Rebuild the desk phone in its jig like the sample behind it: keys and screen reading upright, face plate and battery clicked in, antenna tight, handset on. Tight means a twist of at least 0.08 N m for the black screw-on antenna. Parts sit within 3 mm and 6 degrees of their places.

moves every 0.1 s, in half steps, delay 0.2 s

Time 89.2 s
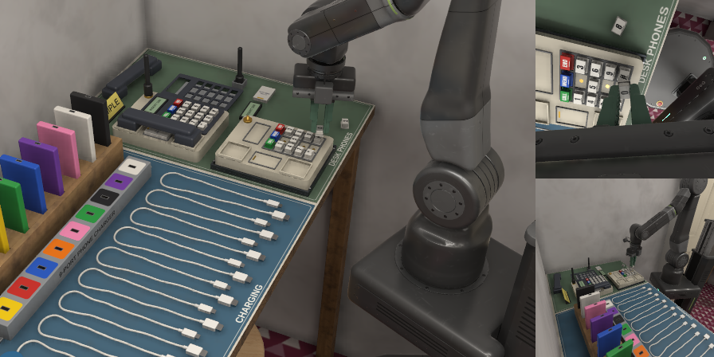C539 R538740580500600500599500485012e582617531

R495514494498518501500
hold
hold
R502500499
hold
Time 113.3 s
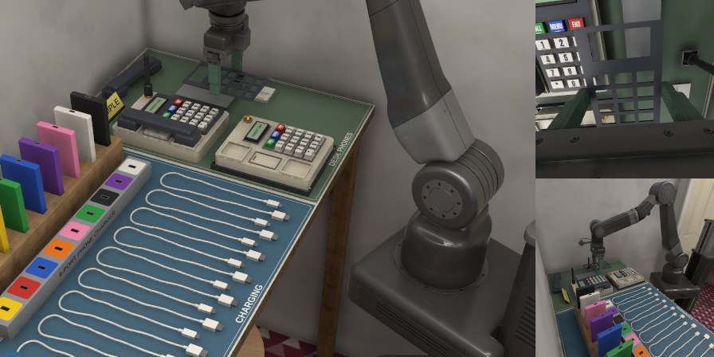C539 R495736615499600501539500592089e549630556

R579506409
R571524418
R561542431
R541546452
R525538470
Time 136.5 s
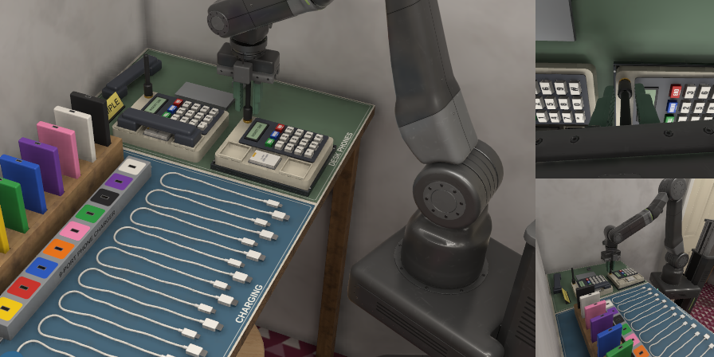C539 R505743600501600500598499482025e554626549

R502500499500382500500
R502500499500382500500
R500498500500382500500
R502498499500382500500
R502498499500384500500
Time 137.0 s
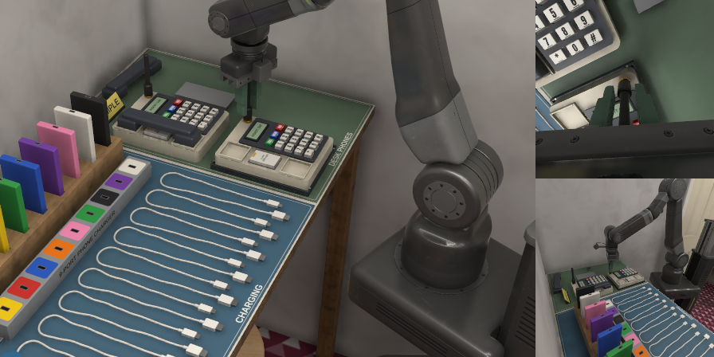C539 R505743600500600500560500580025e555626548

R502500499500384500500
R502500499500382500500
R502498499500382500500
R502498499500382500500
R502498499500382500500
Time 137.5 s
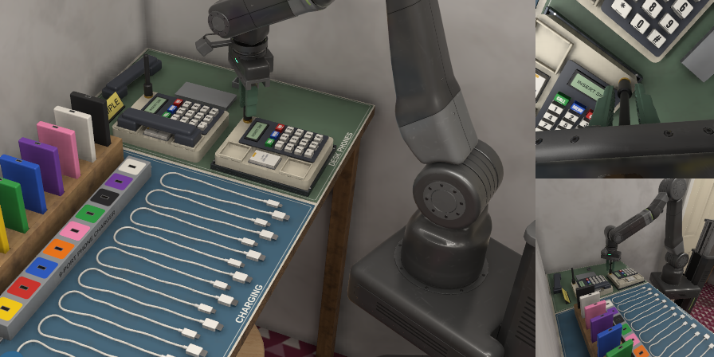C539 R505743600500600500456500590025e555626548

R502500499500382500500
R502498499500382500500
R502498499500382500500
R501498502500382500500
R501500502500402500485
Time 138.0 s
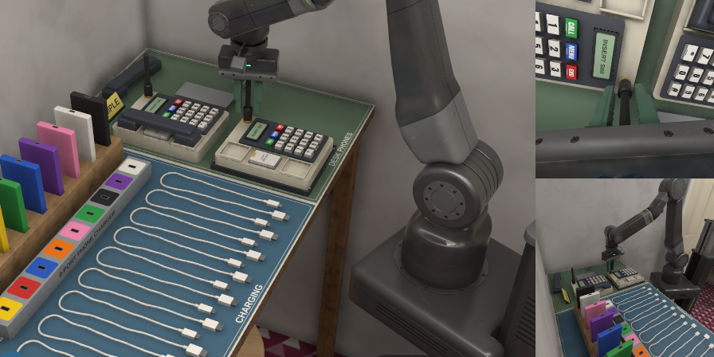C539 R505743600501600500400501501025e555626548

R502500499498446501500
hold
hold
hold
hold
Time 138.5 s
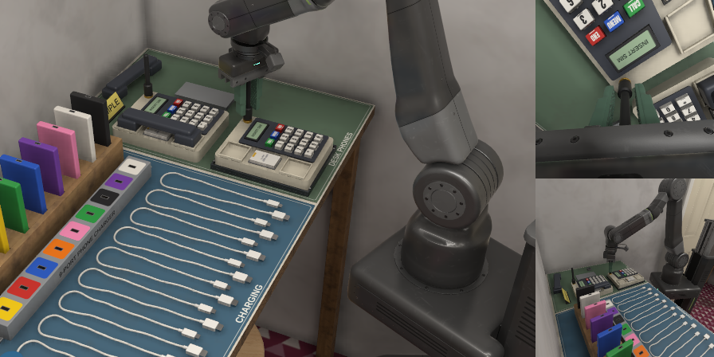C539 R505743600500600500422500437025e555626549

R502498499500518500500
R502498499500562500500
R502498499502600499504
R502498499502614499500
R502498499500616500500
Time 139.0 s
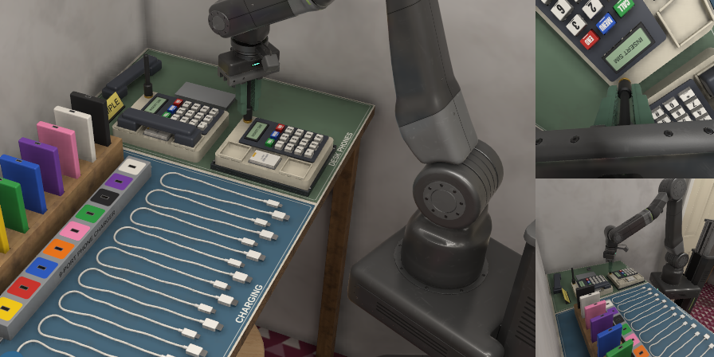C539 R505743600500600500411500455016e555626549

R502498499500618500500
R502498499500618500500
R502498499500616500500
R502498499500616500500
R502498499500616500500
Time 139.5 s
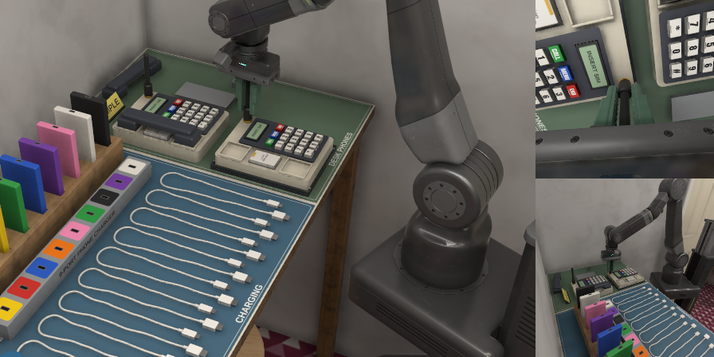C539 R505743600500600500418500558016e555626548

R502498499500616500500
R502498499500616500500
R502498499500618500500
R502498499500618500500
R502498499500616500500
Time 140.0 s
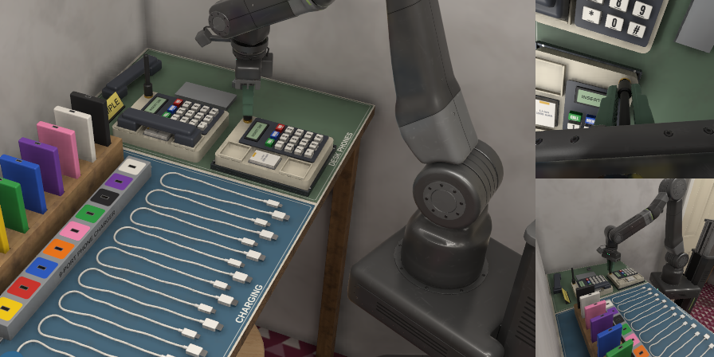C539 R505743600500600500513500599016e555626548

R502498499500616500500
R502498499500616500500
R502498499500616500500
R502498499500618500500
R502498499500618500500
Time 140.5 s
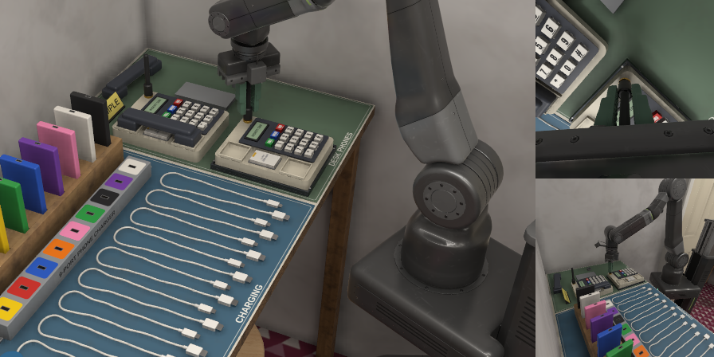C539 R505743600500600500594500534016e555626548

R502498499500616500500
R502498499500616500500
R502498499500616500500
R502498499500616500500
R502498499500618500500
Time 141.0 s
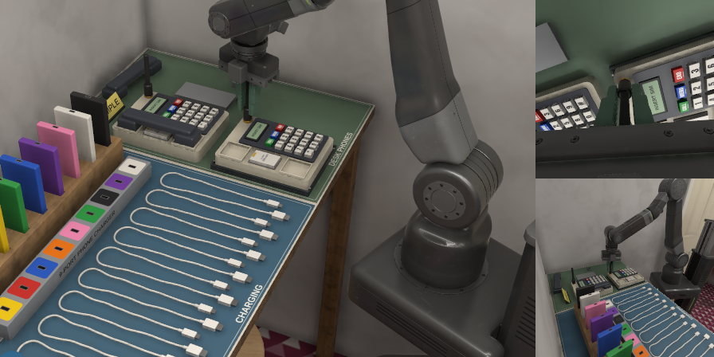C539 R505743600500600500573500432016e555626549

R502498499500618500500
R502498499500598500500
R502498499500554500500
hold
hold
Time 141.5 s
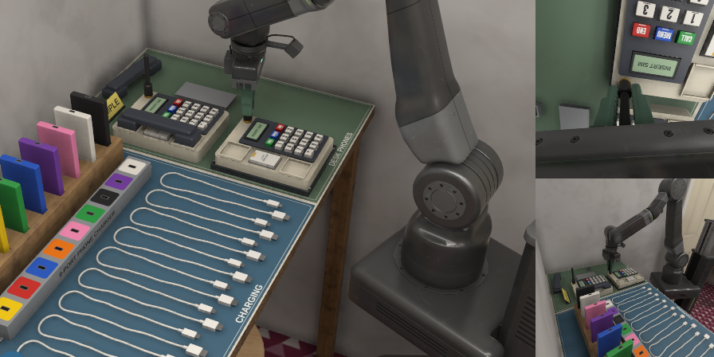C539 R505743600500600500478500402016e555626549

R502498499500500500510
R502498499500500500508
hold
hold
hold
hold
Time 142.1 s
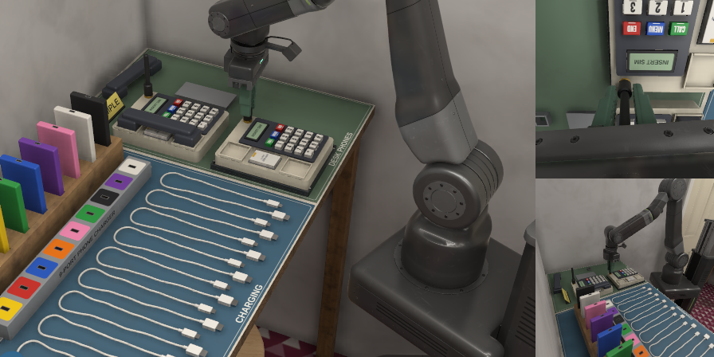C539 R505743600500600500471500404025e555626549

R502498499500496500500
R502498499500460500500
R502500499500416500500
R502500499500390500500
R503498500500384500500
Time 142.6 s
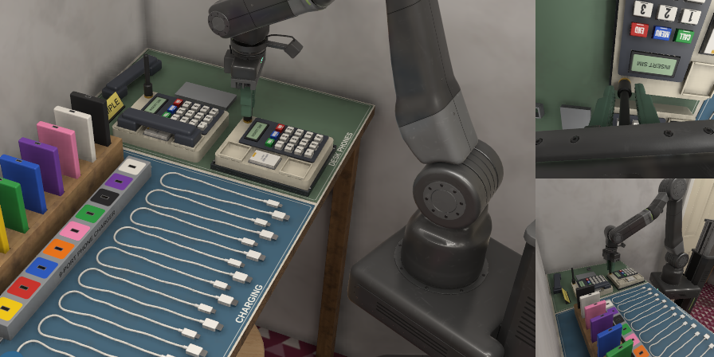C539 R505743600500600500491500400024e555626549

R503498500500384500500
R502498499500384500500
R502500499500384500500
R502500499500384500500
R502498499500384500500
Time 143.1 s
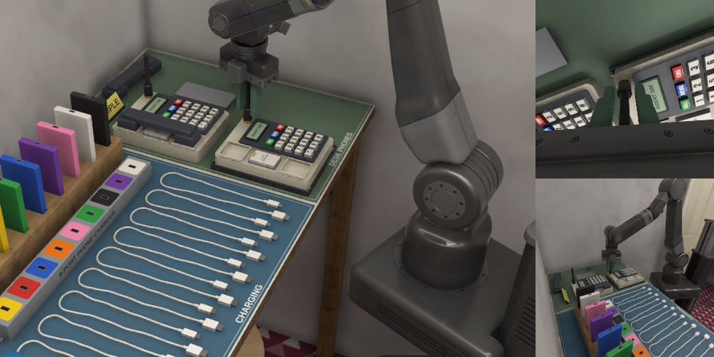C539 R505743600500600500584500445024e555626548

R502498499500382500500
R502498499500382500500
R500498500499384498500
R500498500499384498500
R502500499500384500500
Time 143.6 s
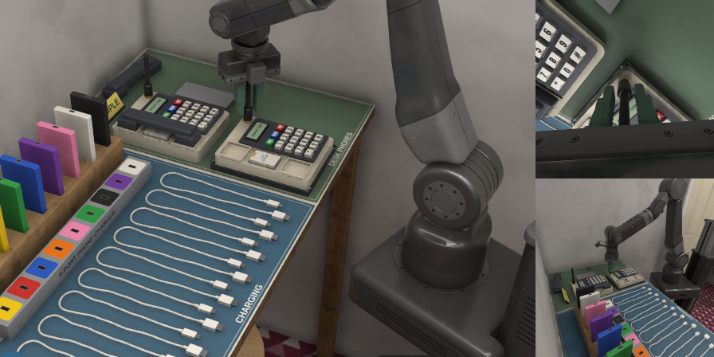C539 R505743600500600500587500550024e555626548

R503500498500384500500
R502498499500384500500
R500498500500384500500
R502498499500384500500
R502500499500384500500
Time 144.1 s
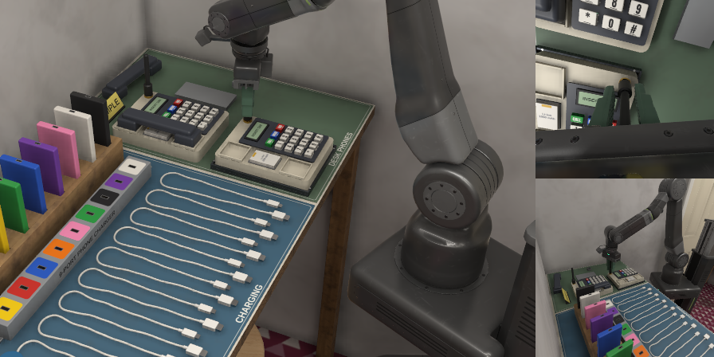C539 R505743600500600500497500600024e555626548

R502500499500384500500
R502498499500384500500
R502498499500384500500
R502498499500384500500
R503500500500384500500
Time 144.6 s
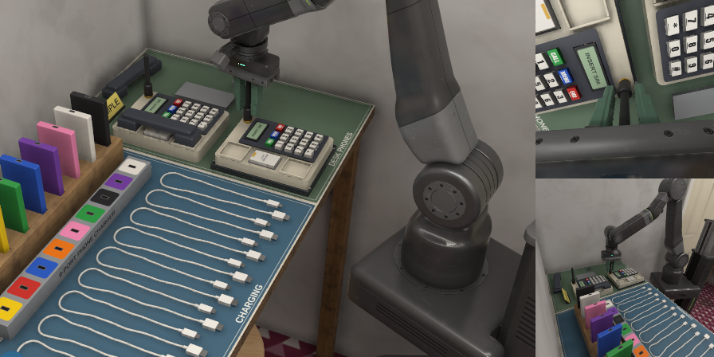C539 R505743600500600500410500543024e555626548

R503498500500382500500
R502498499500386500485
R502498499500422500500
hold
hold
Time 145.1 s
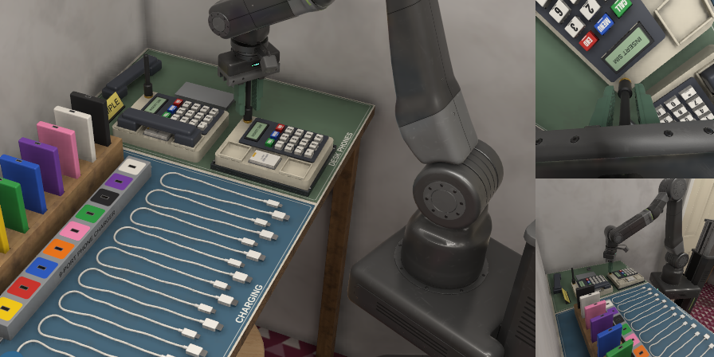C539 R505743600500600500418500443024e555626548

R500500500500500500500
hold
R502500499500504500500
R502500499500540500500
R502500499500584500504
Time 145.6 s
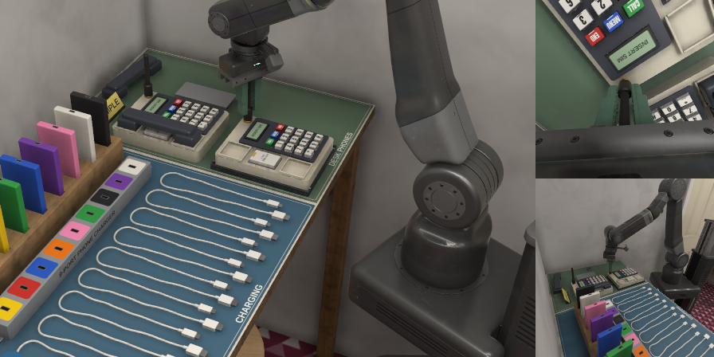C539 R505743600501600500421501438016e554626549

R502500499500610500500
R502500499501616502500
R502500499501616502500
R502500499500616500500
R502500499500616500500
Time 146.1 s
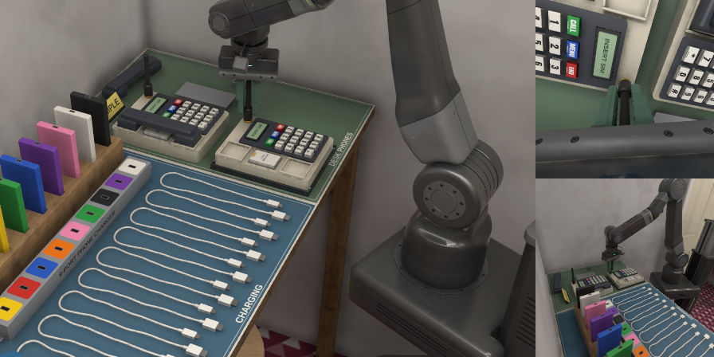C539 R505743600500600500402500519016e555626548

R502500499500618500500
R502500499500618500500
R502500499500616500500
R502500499500616500500
R502500499500616500500
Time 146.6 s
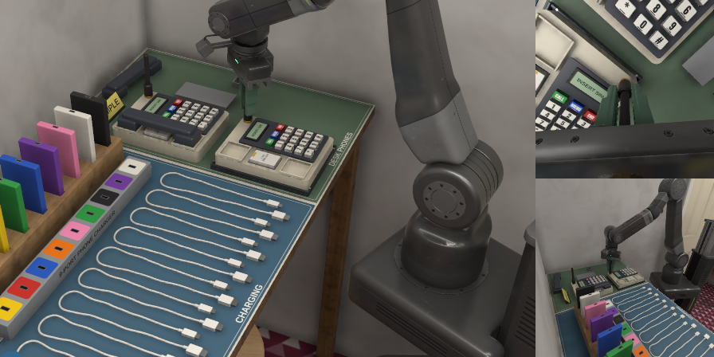C539 R505743600500600500472500596016e555626549

R502500499500616500500
R502500499500618500500
R502500499500618500500
R502500499501616502500
R502500499500616500500
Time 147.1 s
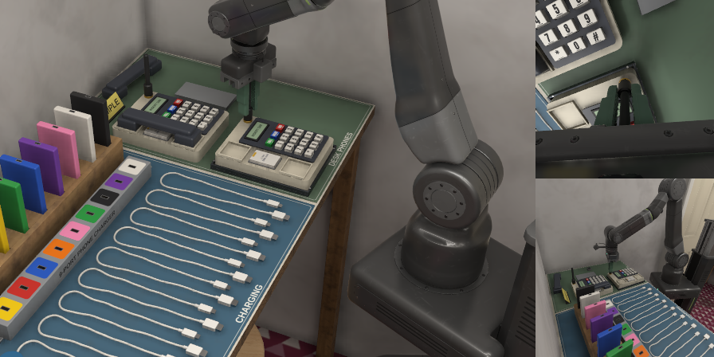C539 R505743600500600500572500569016e554626549

R502500499500616500500
R502500499500616500500
R502500499500616500500
R502500499500618500500
R502500499500618500500
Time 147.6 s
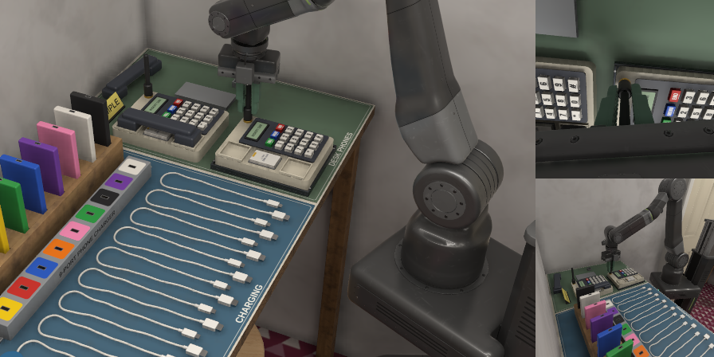C539 R505743600500600500595500468016e554626549

R502500499500616500500
R502500499500616500500
R502500499500616500500
R502500499500614500500
R502500499500578500500
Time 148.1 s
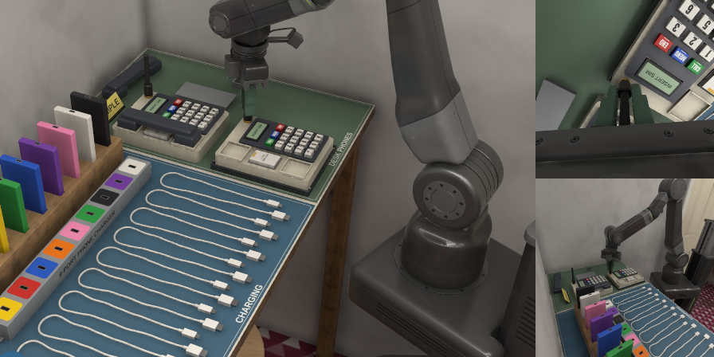C539 R505743600500600500515500401016e555626549

R502500499500532500500
hold
hold
R502500499500500500510
R502500499500500500509
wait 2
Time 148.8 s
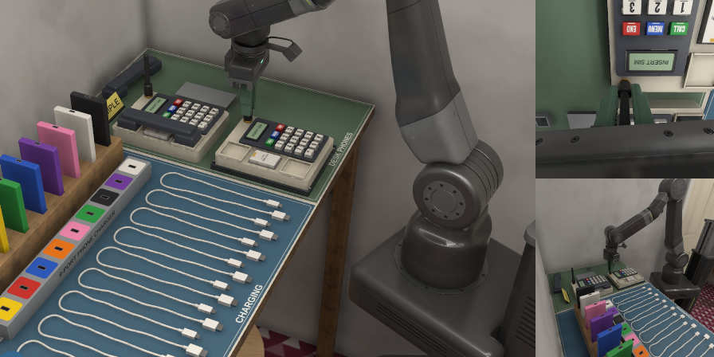C539 R505743600500600500470500405016e555626549

hold
R500498500
R500498500500496500500
R502498499500460500500
R502498499500414500500
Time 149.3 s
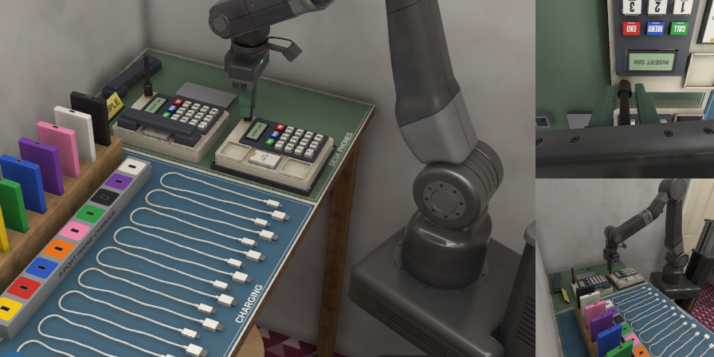C539 R505743600500600500470500405025e555626549

R502498499500390500500
R502498499500384500500
R502500499500384500500
R502500499500384500500
R502498499500384500500
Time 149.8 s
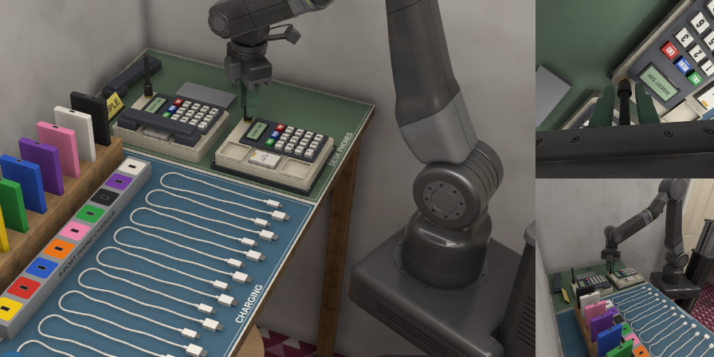C539 R505743600500600500552500415025e554626549

R502498499500384500500
R502498499500384500500
R502500499500384500500
R502498499500384500500
R502498499500382500500
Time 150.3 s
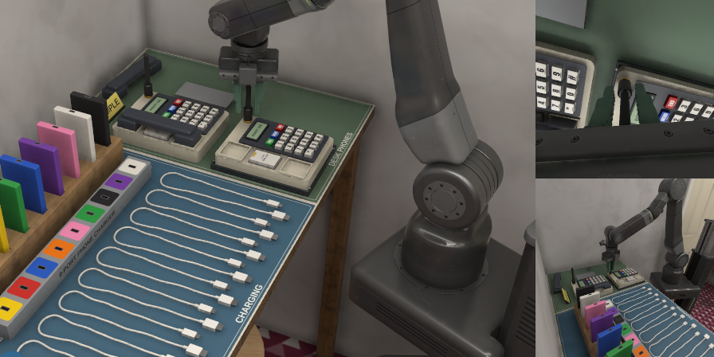C539 R505743600500600500600500507025e554626549

R500498500500382500500
R502500499500384500500
R502500499500384500500
R503498500500384500500
R503498500500384500500
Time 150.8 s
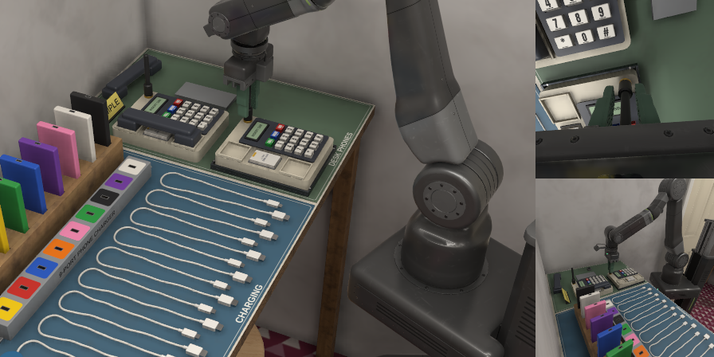C539 R505743600500600500540500592025e555626549

R502498499500384500500
R502498499500384500500
R502500499500384500500
R502500499500384500500
R502498499500382500500
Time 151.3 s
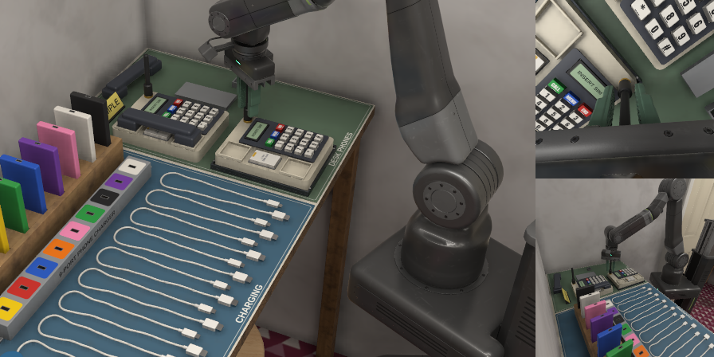C539 R505743600500600500437500578025e555626549

R500498500500382500500
R500498500500384500500
R502500499500384500500
R502500499501386502485
R502498499501422502500
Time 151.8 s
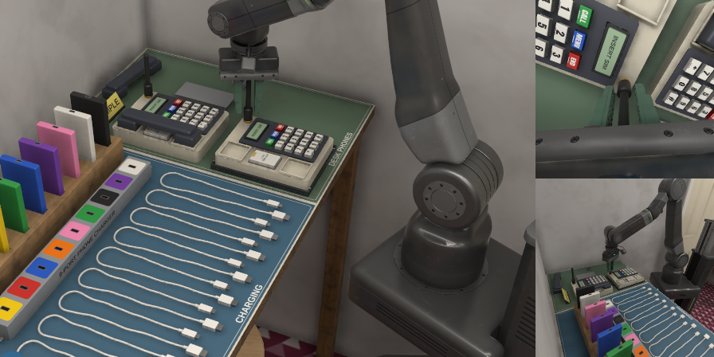C539 R505743600501600500402501480025e554626549

R502498499500470500500
hold
R502500499500500500500
hold
R502500499500504500500
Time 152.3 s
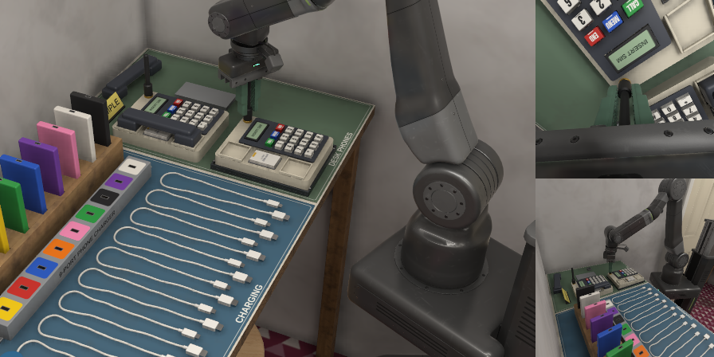C539 R505743600500600500421500439016e554626549

R502500499500540500500
R502500499500584500500
R502500499500610500500
R502500499500616500500
R502500499500616500500
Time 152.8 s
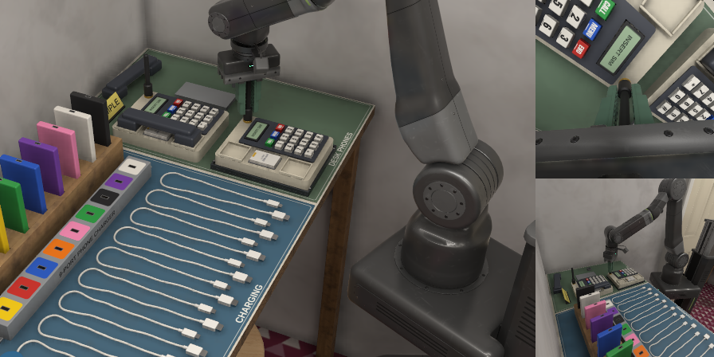C539 R505743600500600500403500476016e554626549

R502500499500616500500
R502500499500616500500
R502500499500618500500
R502500499500618500500
R502500499500616500500
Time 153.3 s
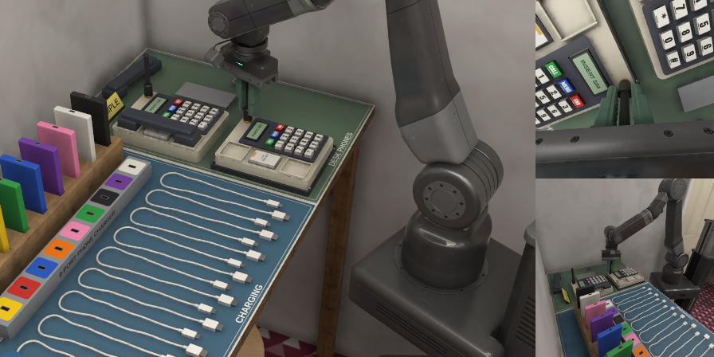C539 R505743600500600500434500575016e554626549

R502500499500616500500
R502500499500616500500
R502500499500616500500
R502500499500618500500
R502500499500618500500
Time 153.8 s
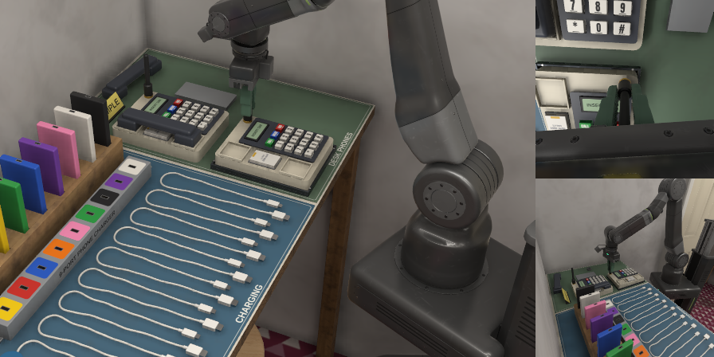C539 R505743600500600500536500593016e554626549

R502500499500616500500
R502500499502616499500
R502500499500616500500
R502500499500616500500
R502500499500618500500
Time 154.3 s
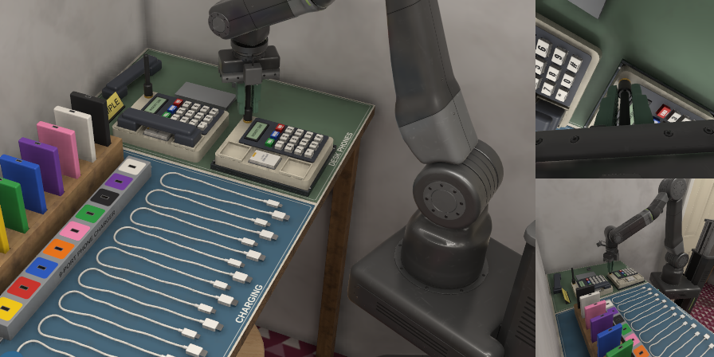C539 R505743600500600500599500511016e554626549

R502500499500618500500
R502500499500616500500
R502500499500616500500
R502500499500616500500
R502500499500616500500
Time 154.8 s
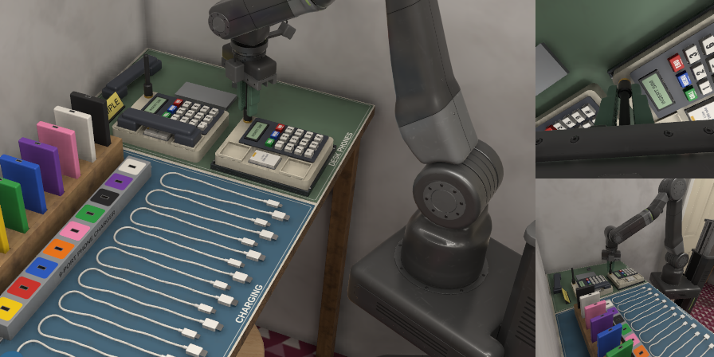C539 R505743600500600500555500417016e554626549

R502500499500614500500
R502500499500578500500
R502500499500532500500
hold
hold
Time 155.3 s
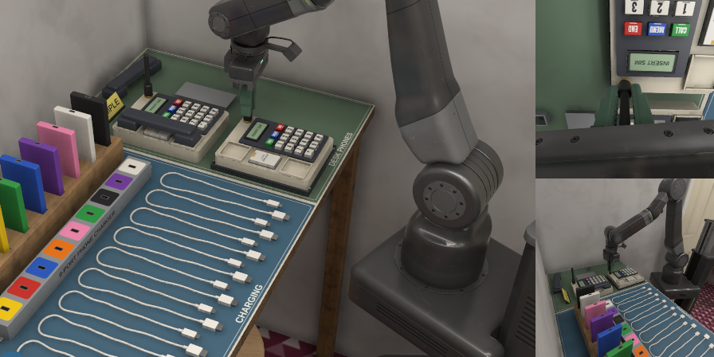C539 R505744600500600500470500405016e554626549

R502498499500500500510
R502498499500500500509
hold
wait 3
R502500499500496500500
R502500499500460500500
